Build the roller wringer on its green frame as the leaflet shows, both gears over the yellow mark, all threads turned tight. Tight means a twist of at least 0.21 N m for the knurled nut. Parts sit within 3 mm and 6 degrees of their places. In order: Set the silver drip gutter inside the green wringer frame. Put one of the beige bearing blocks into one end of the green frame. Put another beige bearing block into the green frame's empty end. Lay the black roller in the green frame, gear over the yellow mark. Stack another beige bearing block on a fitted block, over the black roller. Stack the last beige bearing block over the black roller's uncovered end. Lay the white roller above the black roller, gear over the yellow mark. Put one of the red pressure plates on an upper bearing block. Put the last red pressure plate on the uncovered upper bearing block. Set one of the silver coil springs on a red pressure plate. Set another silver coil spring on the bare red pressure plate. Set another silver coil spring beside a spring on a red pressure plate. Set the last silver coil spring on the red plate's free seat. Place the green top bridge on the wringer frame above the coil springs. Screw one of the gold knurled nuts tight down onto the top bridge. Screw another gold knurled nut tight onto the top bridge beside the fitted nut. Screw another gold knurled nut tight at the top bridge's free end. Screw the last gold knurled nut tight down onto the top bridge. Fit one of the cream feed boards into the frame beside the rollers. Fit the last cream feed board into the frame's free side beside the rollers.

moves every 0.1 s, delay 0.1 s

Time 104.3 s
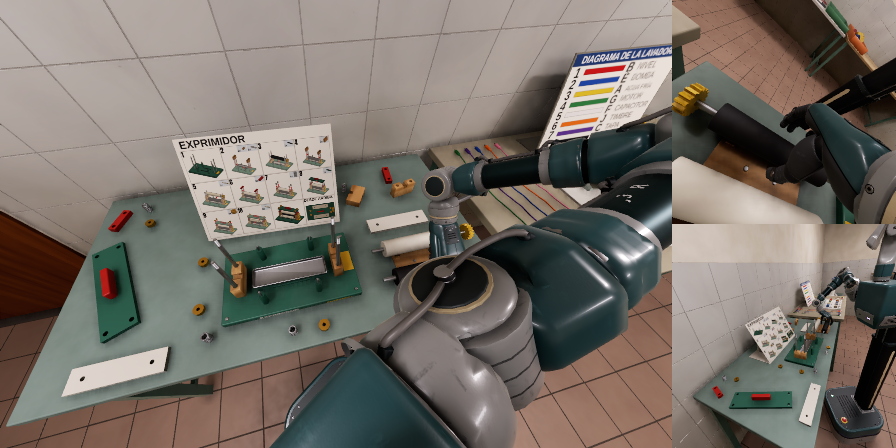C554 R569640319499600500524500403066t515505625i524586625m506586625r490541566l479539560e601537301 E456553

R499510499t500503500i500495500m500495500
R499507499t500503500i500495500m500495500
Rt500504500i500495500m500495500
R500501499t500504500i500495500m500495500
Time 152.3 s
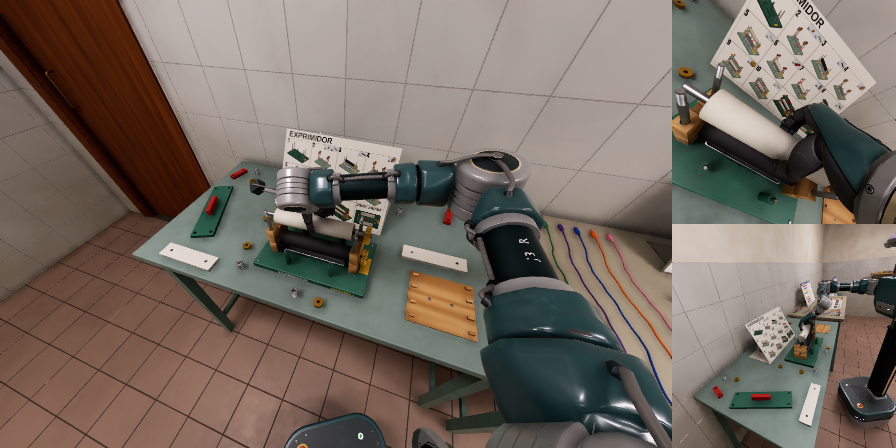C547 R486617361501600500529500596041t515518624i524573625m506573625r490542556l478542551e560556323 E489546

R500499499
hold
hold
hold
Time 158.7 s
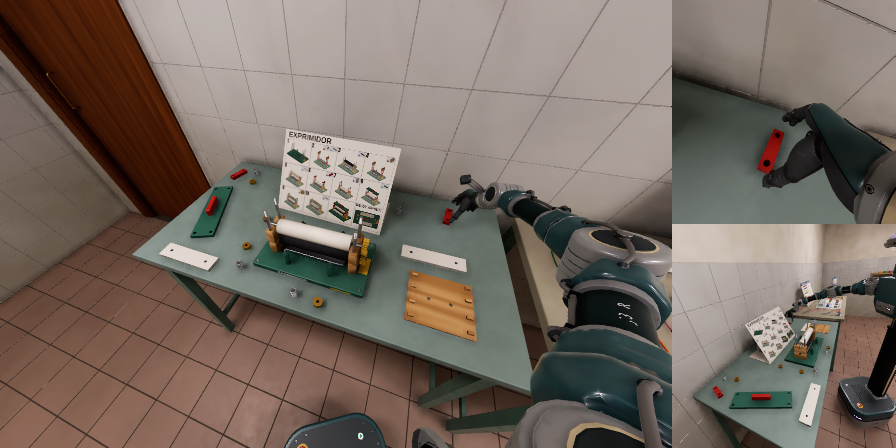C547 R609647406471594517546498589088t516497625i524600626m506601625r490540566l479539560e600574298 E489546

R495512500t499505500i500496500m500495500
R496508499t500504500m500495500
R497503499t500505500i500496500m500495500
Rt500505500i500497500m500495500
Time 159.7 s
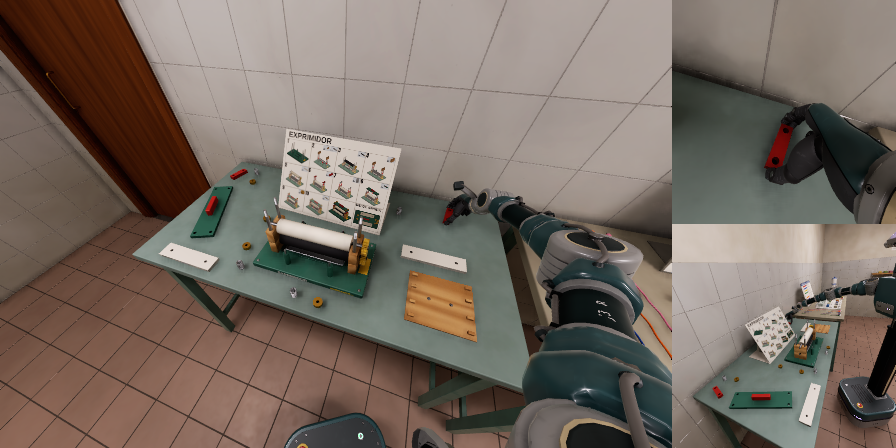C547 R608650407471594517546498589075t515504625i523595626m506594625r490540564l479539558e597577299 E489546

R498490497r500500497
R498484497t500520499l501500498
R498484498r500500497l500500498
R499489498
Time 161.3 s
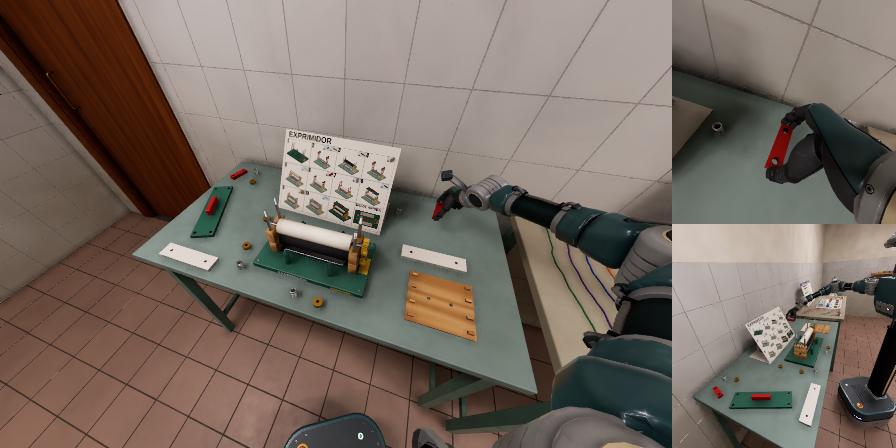C547 R584631393471594517544498590075t515504625i523594626m506594625r490542556l478541551e611562286 E489546

R451472472499498501500
R451472472
R451473471499498500500e503491497
R451474471499498500500
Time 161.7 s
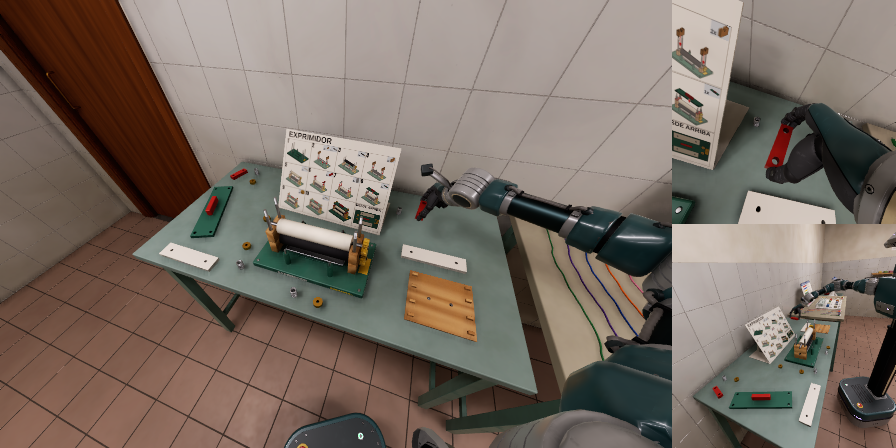C547 R561618380471594516542498591075t515504625i523594626m506594625r490542556l478541551e614559282 E489546

R451474471499497500500
R451475469499496500500
R451476469499496500500
R452477468499496500500
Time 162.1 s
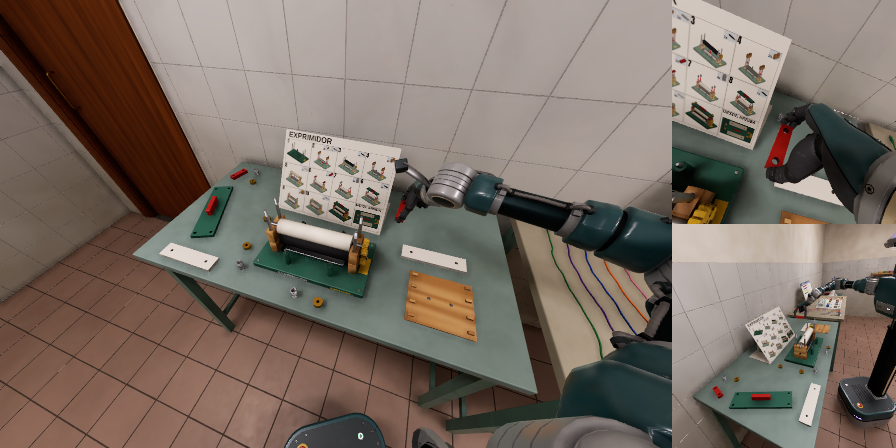C547 R543609368470594514539498592075t515504625i523594626m506594625r490542556l478541551e612557285 E489546

R452477468499496500500
R454478469499496500500e488491517
R457480472499496500500e486490519
R463484477499497500500e486491518
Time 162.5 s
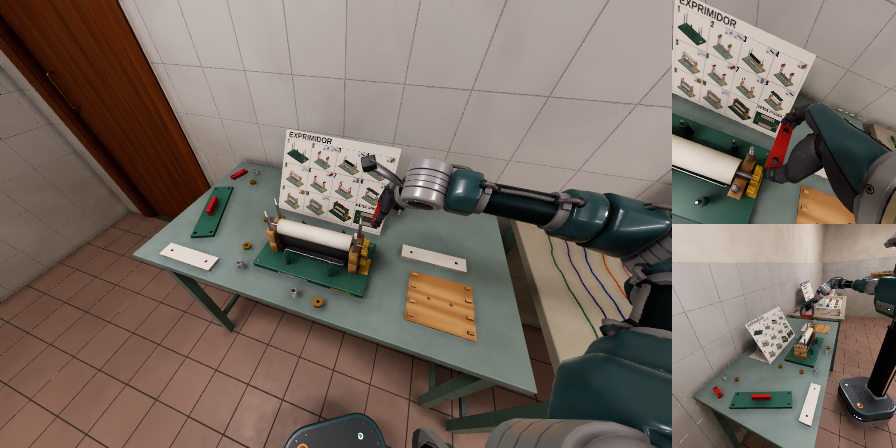C547 R524600355470595512533499594075t515504625i523594626m506594625r490542556l478541551e607554293 E489546

R470489483500498500500
R480497489500498500500
R488504494
R495505497
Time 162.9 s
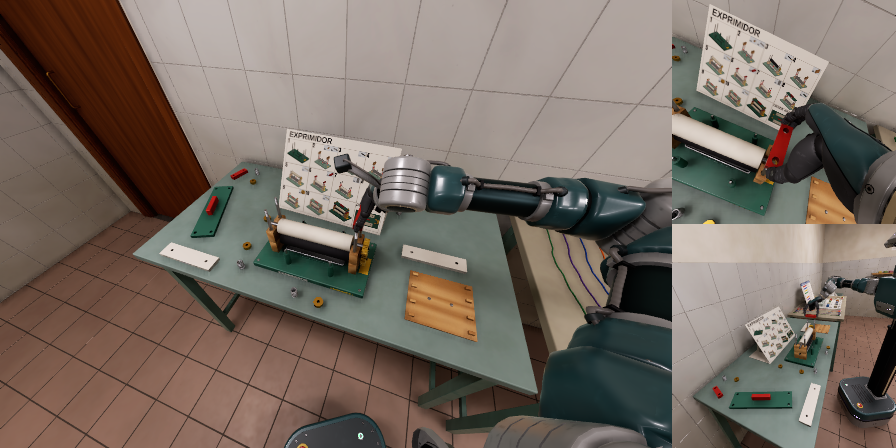C547 R515598350469595511531499595075t515504625i523594626m506594625r490542556l478541551e602553298 E489546

R498502499
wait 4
R500500499
R500500500
hold
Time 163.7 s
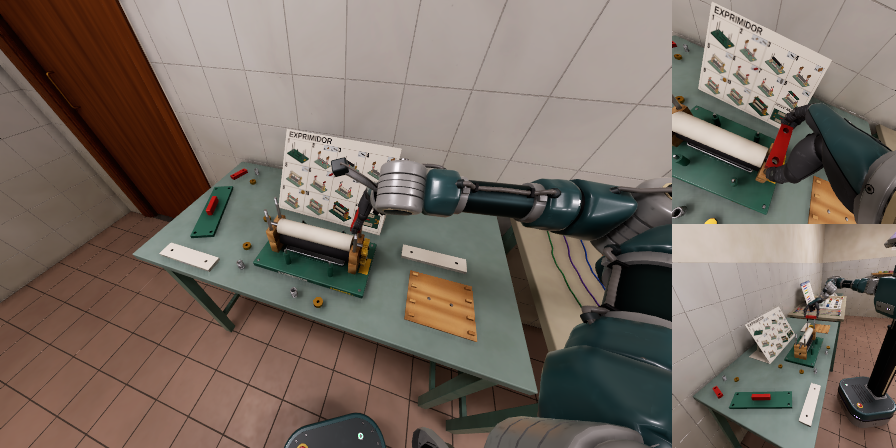C547 R515599350469595510531500595075t515504625i523594626m506594625r490542556l478541551e602553298 E489546

hold
hold
R499504497
R499509497500500499500
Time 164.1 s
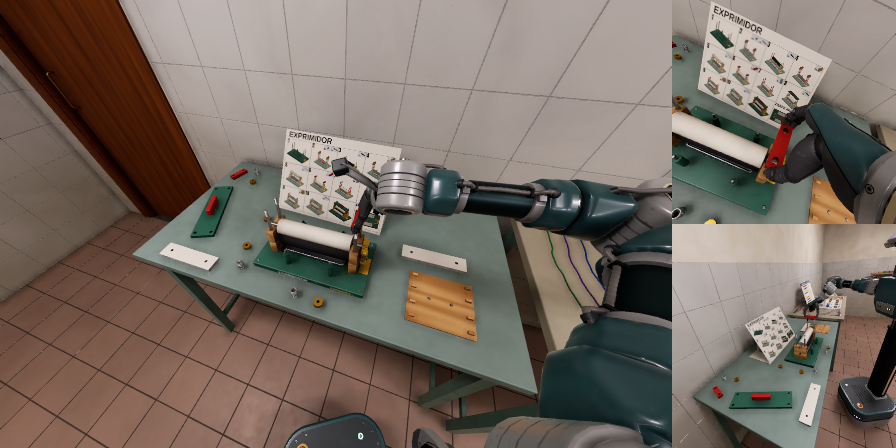C547 R515599350469595510531499595075t515504625i523594626m506594625r490542556l478541551e602553298 E489546

R500512497
R499511498
R499511499
R499512499
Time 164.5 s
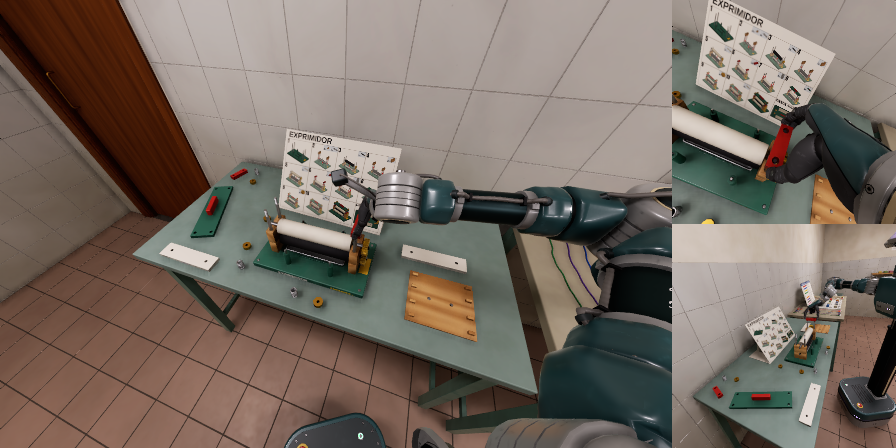C547 R515605350470595510531499595075t515504625i523594626m506594625r490542556l478541551e602556299 E489546

R499513499
R499514498
R499519498e500505500
R499524499e498507501
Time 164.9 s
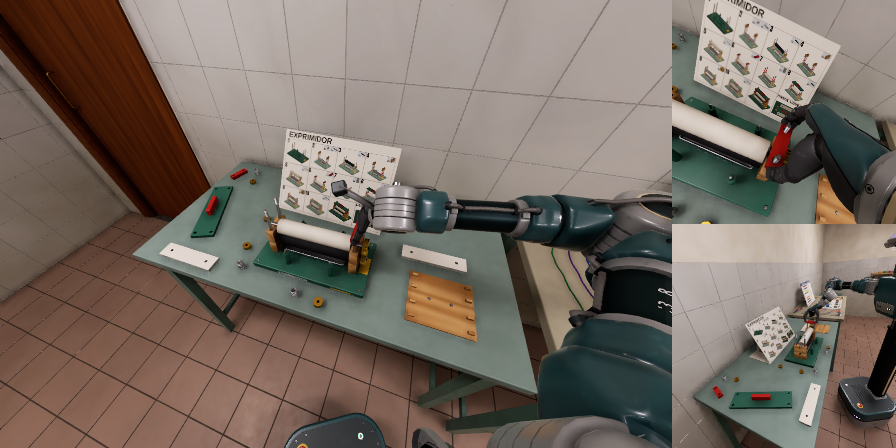C547 R515612350470595510531499595075t515505625i523594626m506594625r490542556l478541551e601558299 E489546

R499522499e500509500
R500517498e501507499
R500511498
R499507499
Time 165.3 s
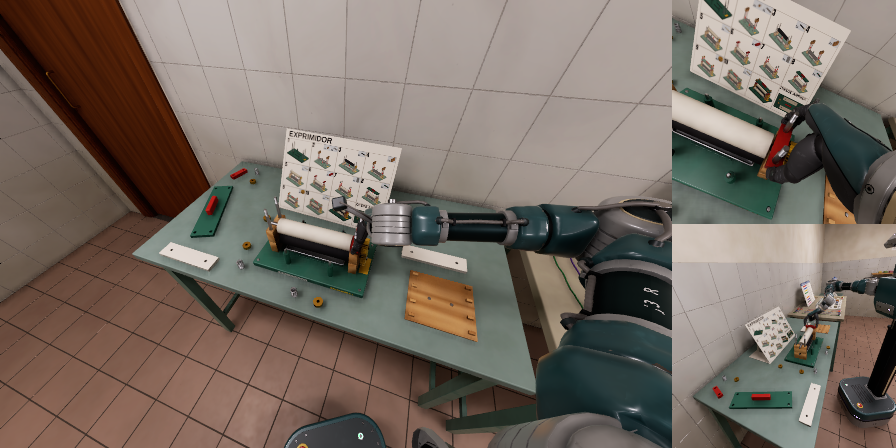C547 R515619350470595510531500595075t515504625i523594626m506594625r490542556l478541551e601560299 E489546

hold
R499501499
hold
hold
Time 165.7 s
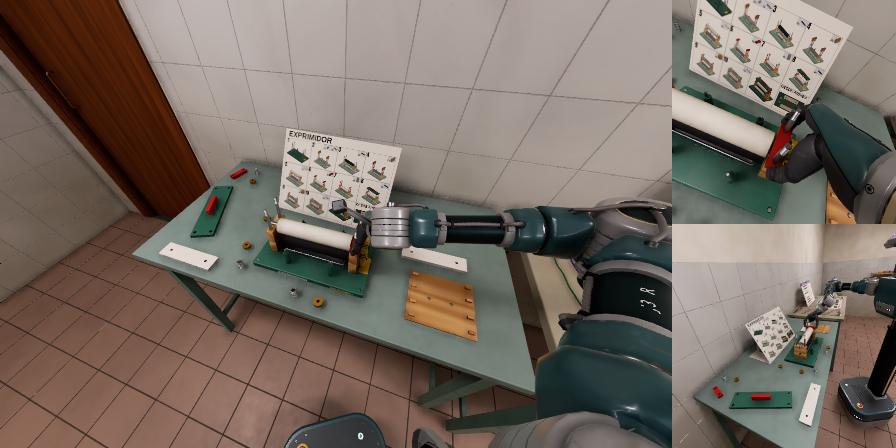C547 R515620350470595510531500595075t515504625i523594626m506594625r490542556l478541551e601561300 E489546

R499499498t501510500i500495500m500494500
R500496498t500501500i500499500m500499500
R503488497t500499500i500501500m500501500
R506477496t500498500i500502500m500502500
R507464497501501500500t500498500i500502500m500502500
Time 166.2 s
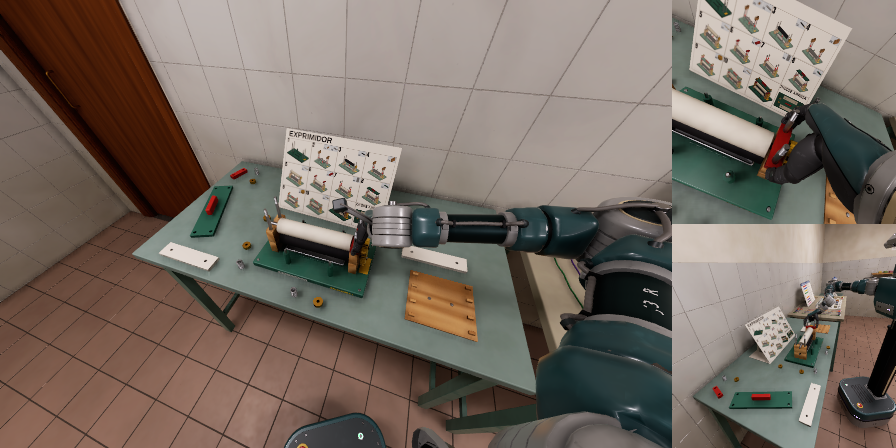C547 R516617349470595510531500595078t515503625i523596626m506596625r490542556l478541551e603559297 E489546

R506456501t500494500i500504500m500504500r500499501l500499501
R497460515500503500500t500492500i500506500m500504500r500497503l501498503e495482505
R487469532500505500500t500493500i500504500r500498506l500498505
R479483544500506500500t500496500i500501500m500502500
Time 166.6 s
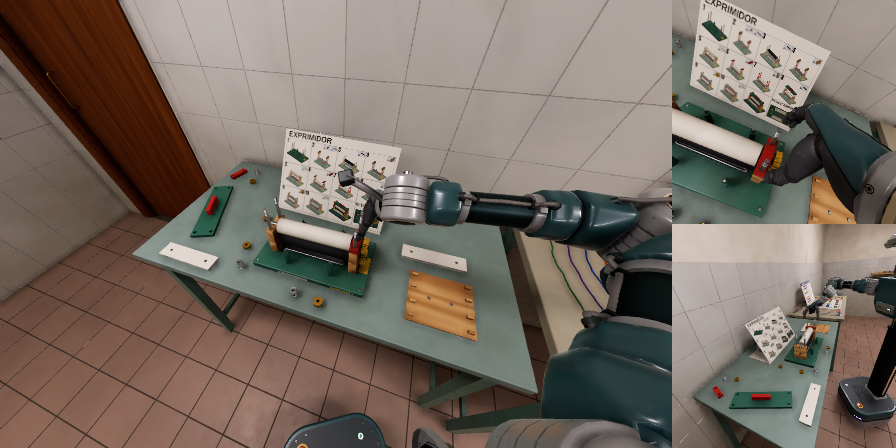C547 R516600354470595512534499594090t515496625i524602626m506600625r490540558l478540553e600553301 E489546

R477495549500506500500t500498500i500498500l500500502
R479501546501506500500i500499500r500500502l501501503
R482504538501506500500r500500502e471500521
R488511525501505500500r500500502
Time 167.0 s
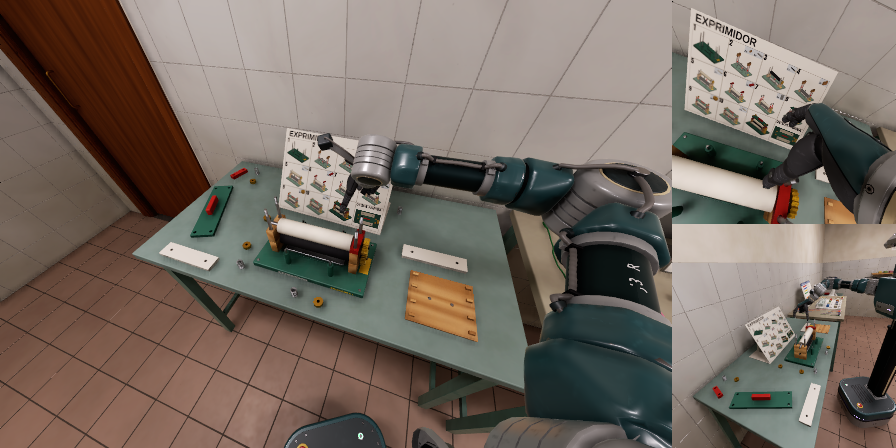C547 R507599376471595514543500590093t515493625i524601626m506601625r490540563l479540557e586552311 E489546

R493517513501503500500r500500502l500500502
R496516504501502500500r500500502
R499510500r500500502
R499504498l500499501
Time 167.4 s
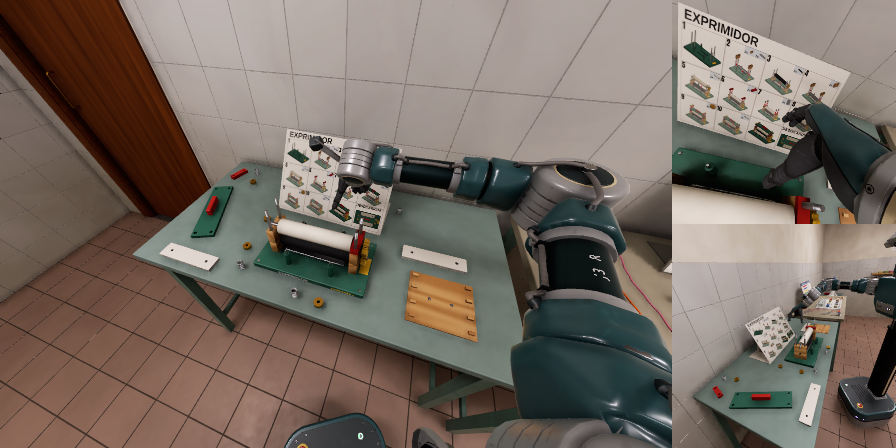C547 R505605380472595516546499589093t515493625i524601626m506601625r490540565l478540559e583555314 E489546

hold
R499500498
hold
hold
B503503500
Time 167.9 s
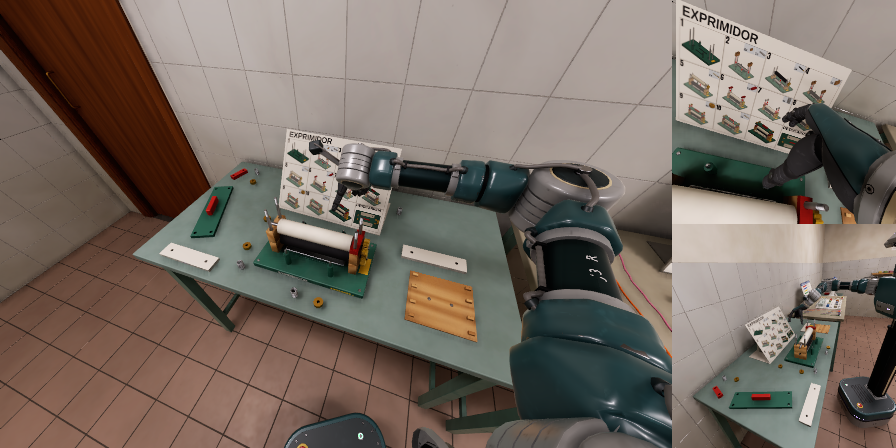C547 R505606380472594516546499589093t515493625i524601626m506601625r490540566l478539560e583556314 E489546

B509509500
B515516500
B521522500
B526527500
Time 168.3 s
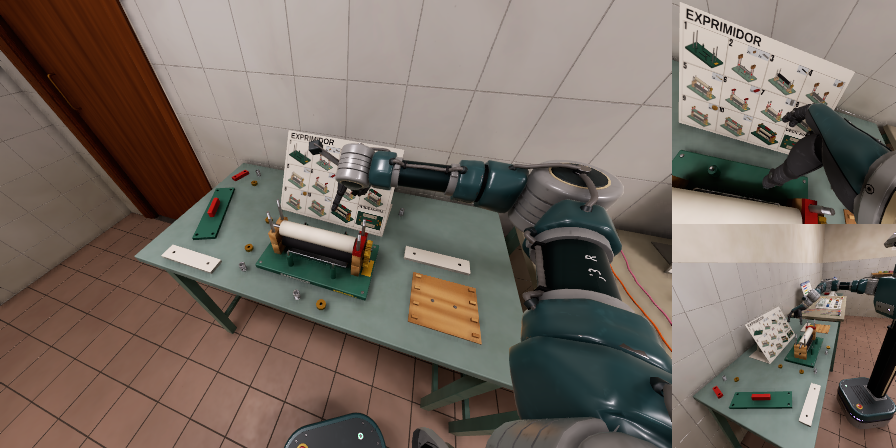C547 R504606380471594516546499589093t515493625i524601626m506601625r490540566l478539560e580556315 E489546

B531532500
B536536500
B540541500
B543544500
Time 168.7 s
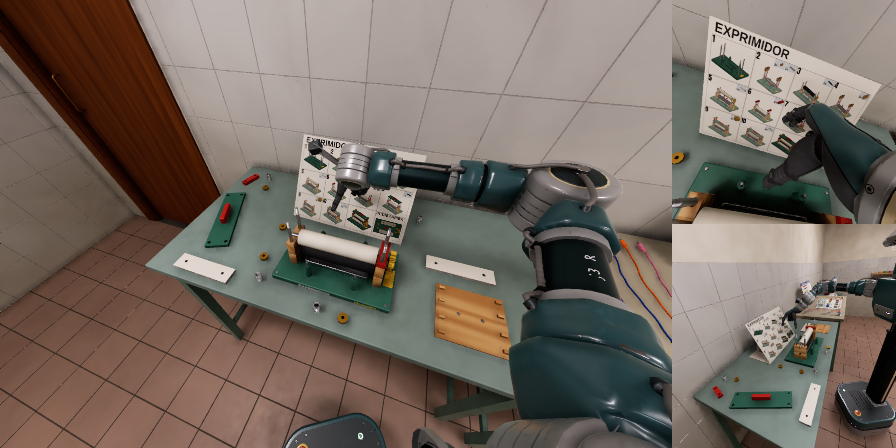C547 R505606380471594516546499589093t515493625i524601626m506601625r490540566l478539560e579556316 E489546

B545547501
B547549501
B548550500
B549550500
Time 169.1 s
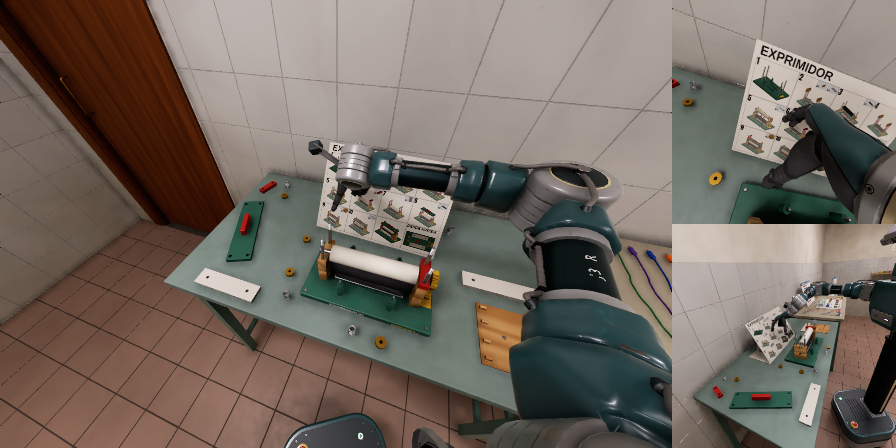C547 R505606380472595516546499589093t515493625i524601626m506601625r490540566l478539560e583556314 E489546

B549550500
B548549500
B545547500
B543544500
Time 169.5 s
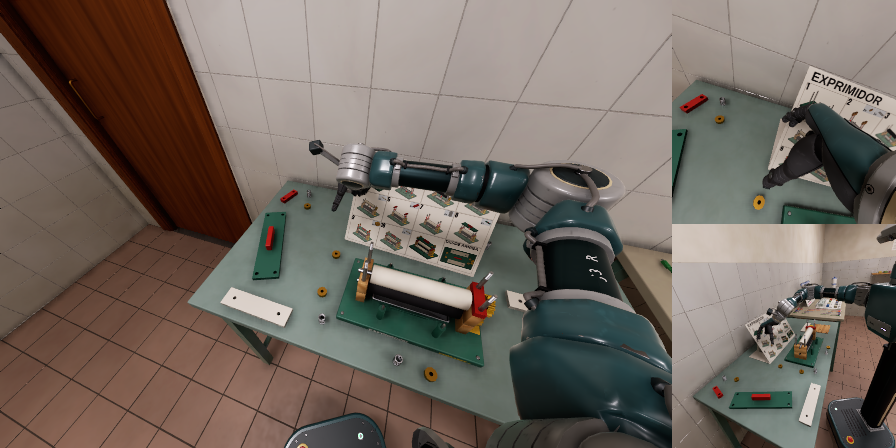C547 R505606380472595516546499589093t515493625i524601626m506601625r490540566l478539560e580556315 E489546

B540541500
B536538500
B532533500
B527528500
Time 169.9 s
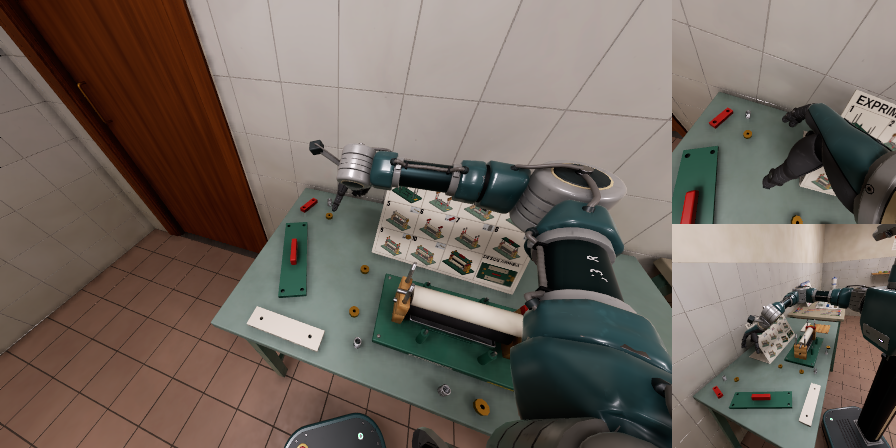C547 R505606379472595516546499589093t515493625i524601626m506601625r490540566l478539560e581556314 E489546

B522522500
B516517500
B510511500
hold
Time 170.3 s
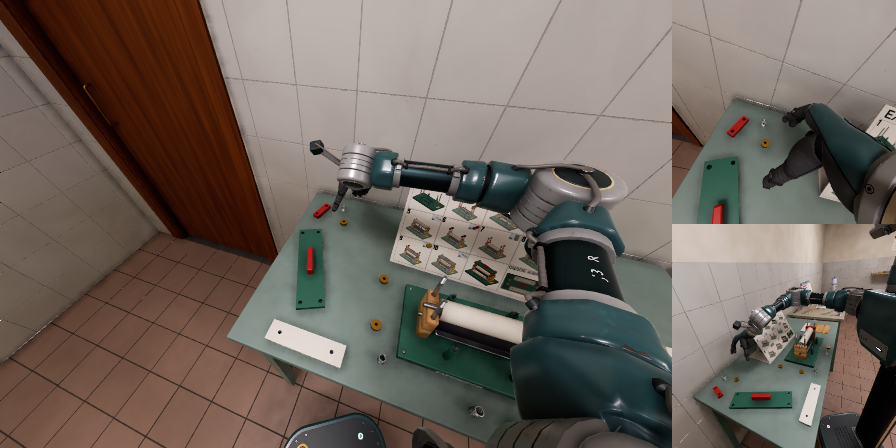C547 R506606379472595516546499589093t515493625i524601626m506601625r490540566l478539560e584555313 E489546

hold
hold
hold
hold
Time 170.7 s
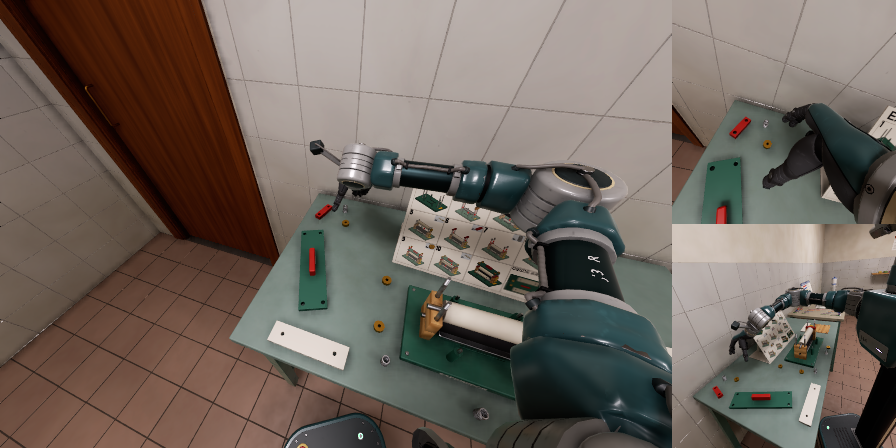C547 R505606380471594516546499589093t515493625i524601626m506601625r490540566l478539560e583556314 E489546

hold
hold
hold
hold
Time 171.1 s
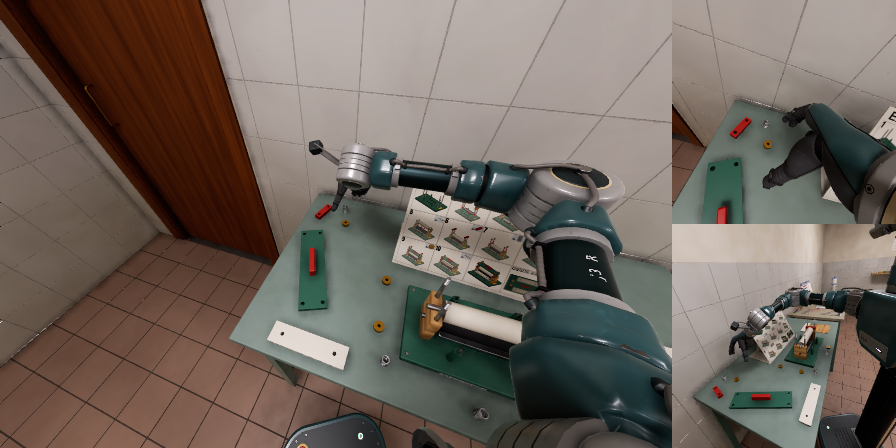C547 R505606380472595516546499589093t515493625i524601626m506601625r490540566l478539560e583556314 E489546

E493501
E470505
E439511
E411516
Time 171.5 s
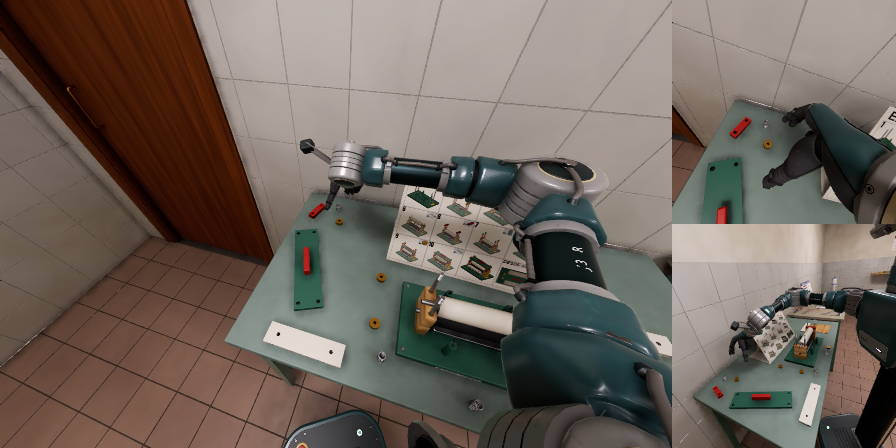C548 R490606379470595513537499593093t515493625i524601626m506601625r490540566l478539560e574555322 E483547

E398519
E406517
E434512
hold
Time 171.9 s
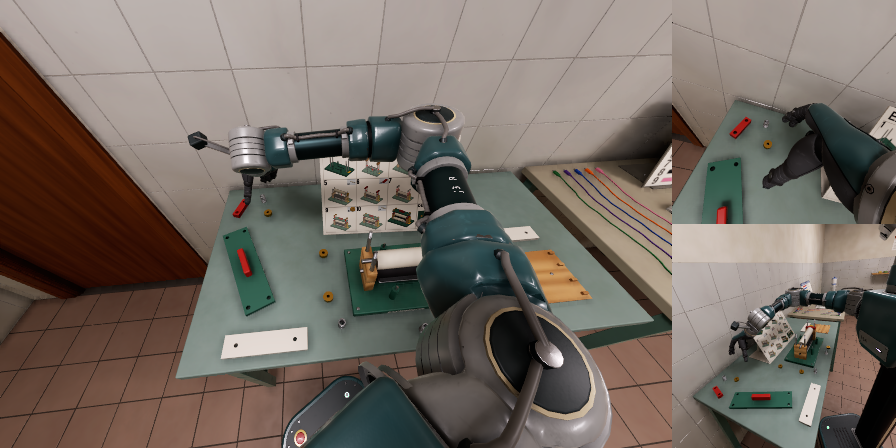C552 R433604364467594500498499600093t515493625i524601626m506601625r490540566l478539560e533554344 E460551

hold
hold
hold
hold
hold
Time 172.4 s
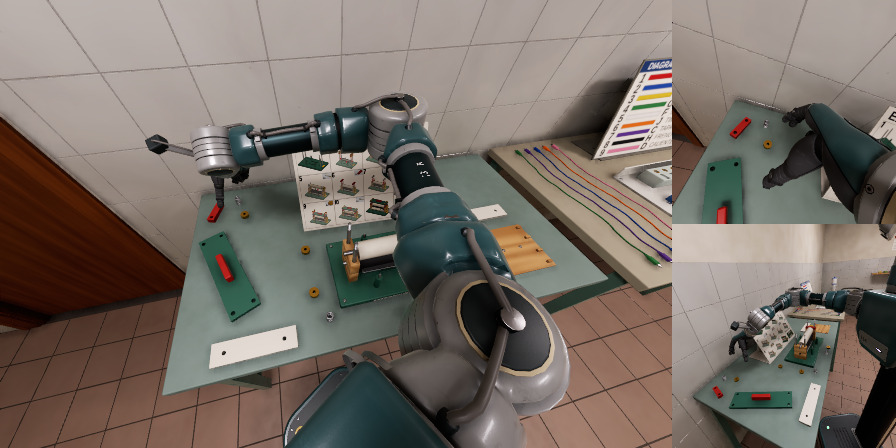C552 R426604361467595499493499600093t515493625i524601626m506601625r490540566l478539560e527554345 E457552

R492508504500501500500
R484517510500503500500
R475527516500504500500
R468534519501505501500
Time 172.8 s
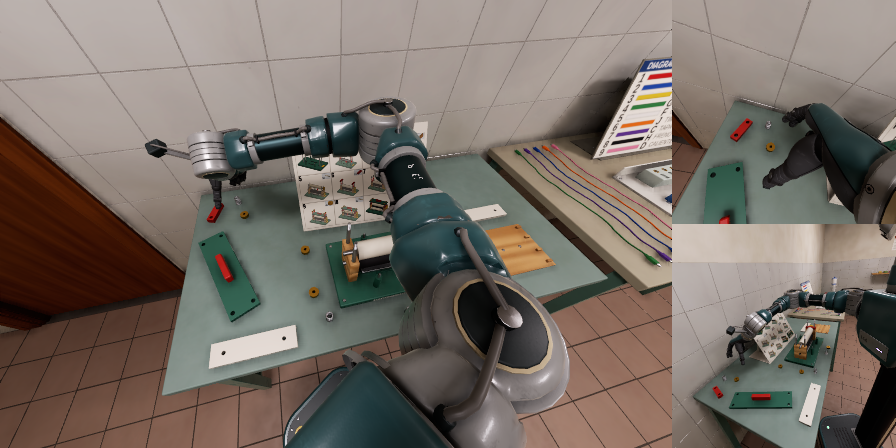C552 R418613366467595500497499600093t515493625i524601626m506601625r490540566l478539560e520557345 E457552

R465537522501506501500e459519492
R465537522501507501500e456520488
R468534521501506501500e457518486
R473531518501505501500e462520484
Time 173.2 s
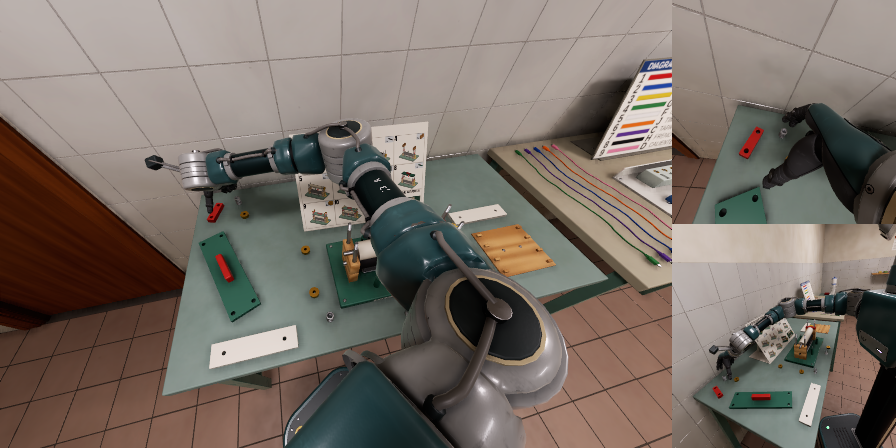C552 R404629376467594503506499600093t515493625i524601626m506601625r490540566l478539560e502565340 E457552

R479525513501504501500e467518485
R485521508
R491514504501502500500
R495508502
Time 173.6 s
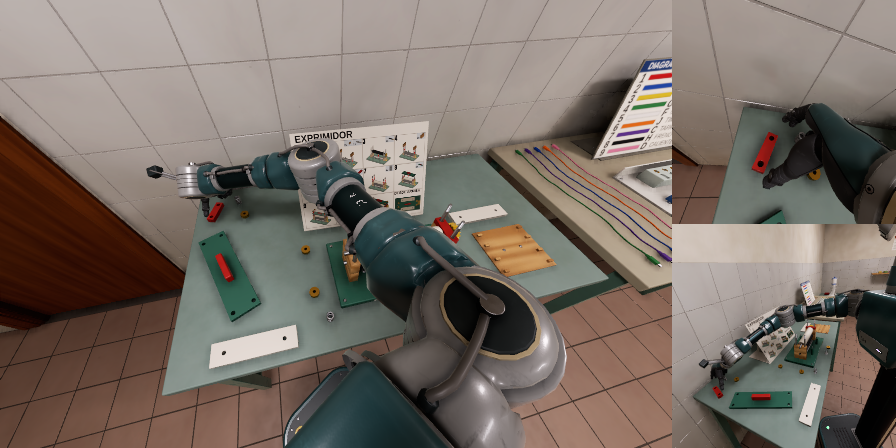C552 R398637380467594505509499600093t515493625i524601626m506601625r490540566l478539560e492571335 E457552

R497504499
hold
hold
hold
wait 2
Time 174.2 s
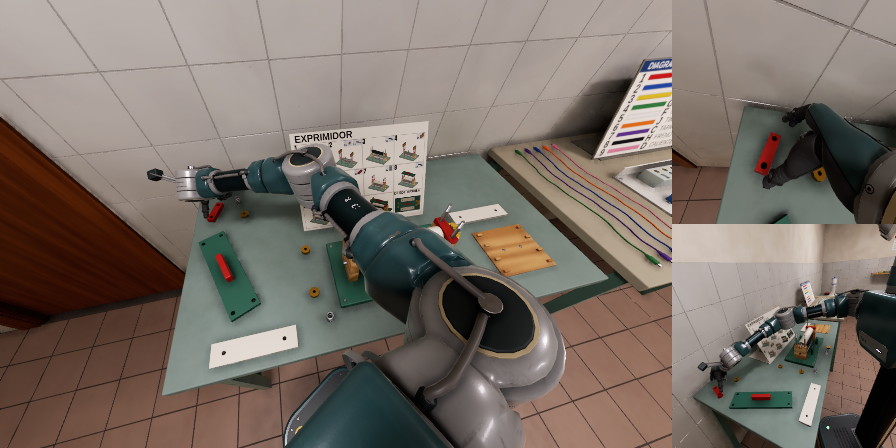C552 R397638380467594505510498600093t515493625i524601626m506601625r490540566l478539560e490572334 E457552

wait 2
R499509498t500498500i500502500m500502500
R496518498
R494521498500499500500
R495517499
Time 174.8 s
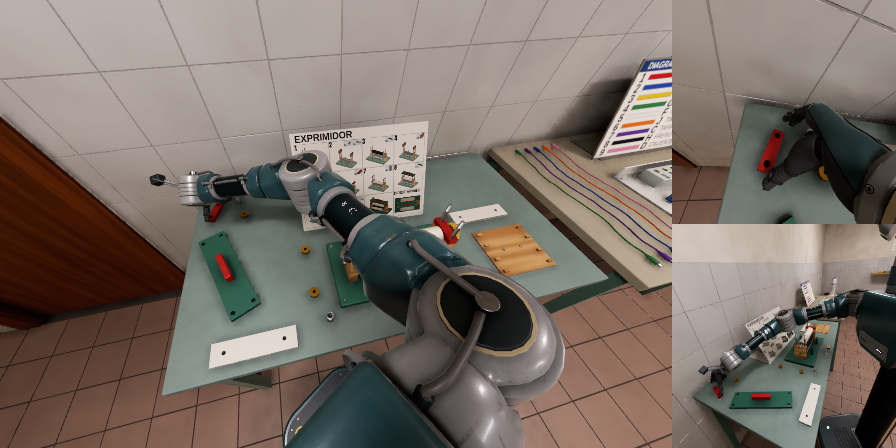C552 R395644380467594504509498600096t515491624i524603625m506603625r490540566l478539560e487576331 E457552

R497512499
R498507499
hold
R500500499
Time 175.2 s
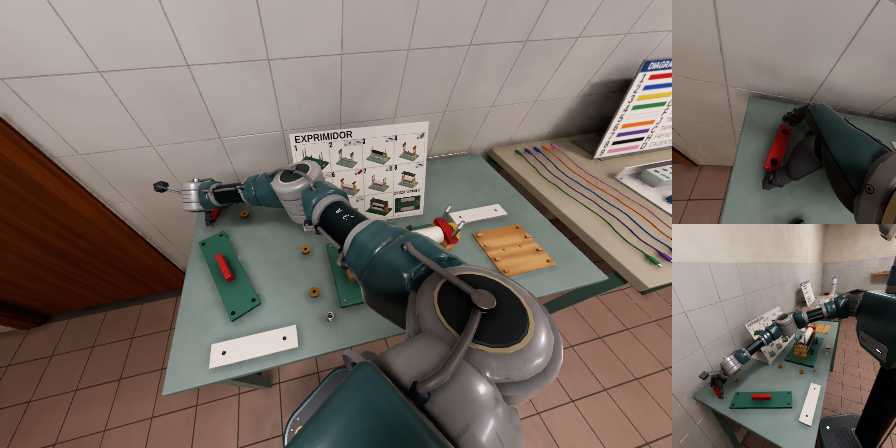C552 R394648380467594504509498600096t515491624i524603625m506603625r490540566l478539560e485578329 E457552

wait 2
R500499498t500505501i500498500m500497500
R500500498t500507501i500496500m500495500
Ri500496500
Rt500505500i500496500m500495500
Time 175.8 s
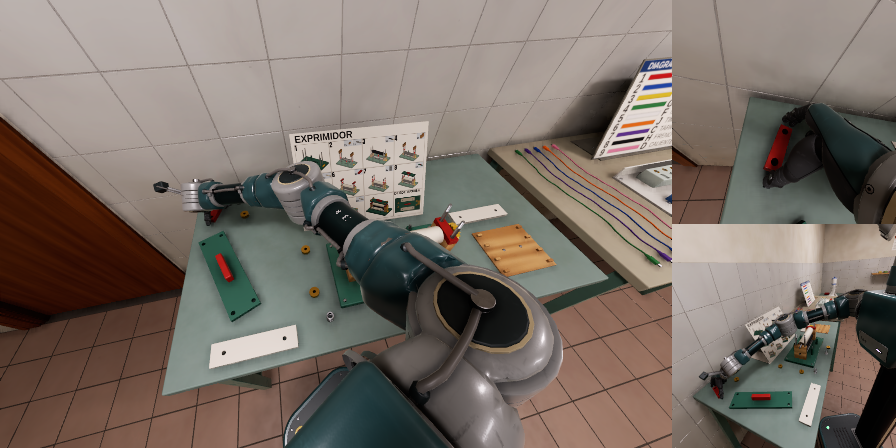C552 R394648380467594504509498600086t515497625i524599625m506599625r490540566l478539560e485578329 E457552

Ri500495500m500495500
Rt500503500m500495500
Rt500504500i500496500m500495500
Rt500504500i500496500m500495500
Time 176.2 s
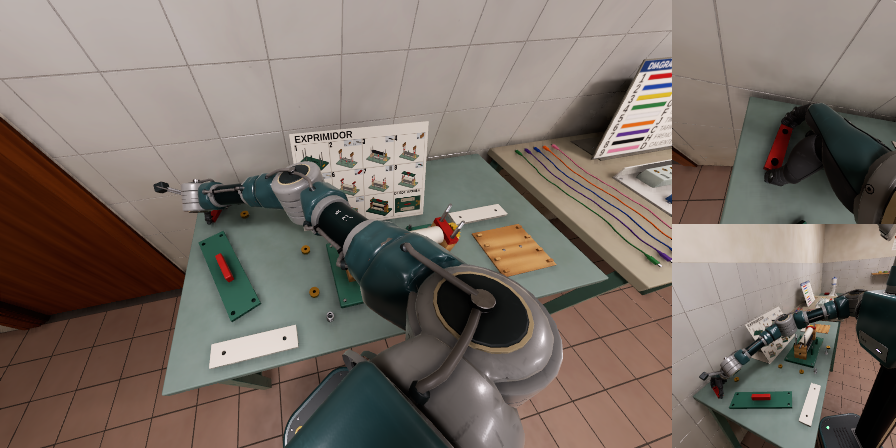C552 R394648380467594504509498600078t515500625i523594625m506593625r490540566l478539560e485578329 E457552

Rt500499500i500496500m501500500
Rt500504500i500499500m500498500l501500499
R500498498t500514501i500496501m500495500r500500498l501500497
R500496498t501523500i500493501m500490499r500500497
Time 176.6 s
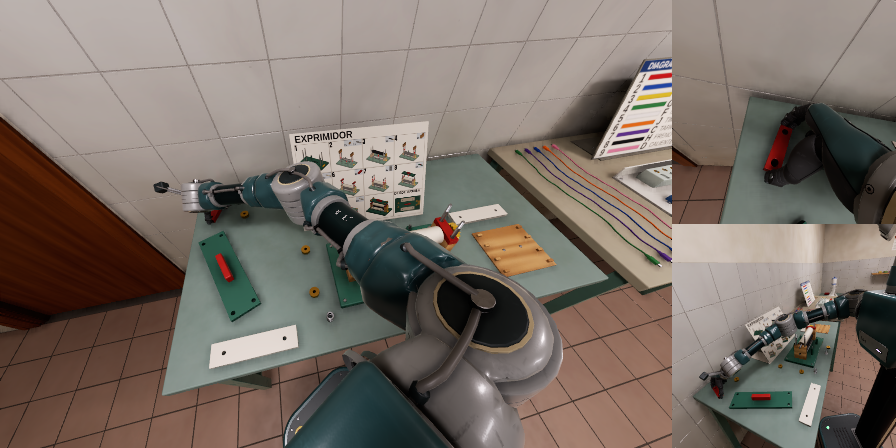C552 R394648380467594504509498600077t515501624i524593625m506593625r490540566l479539559e485578329 E457552

R500491499i499490501
R501486499i499489500m500488499r500500497l501500497
R501486499r500500497
R500490498
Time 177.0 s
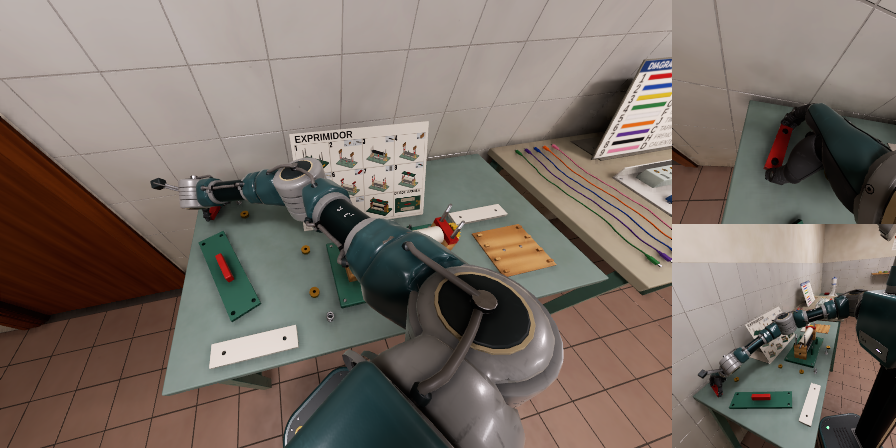C552 R394643380467594505509498600075t515502625i523592625m506592625r490540561l479539555e486576330 E457552

R500495498r500500497l500500498
hold
Rt501521500r500501497l500500498
hold
R502498497500499500500e500496501
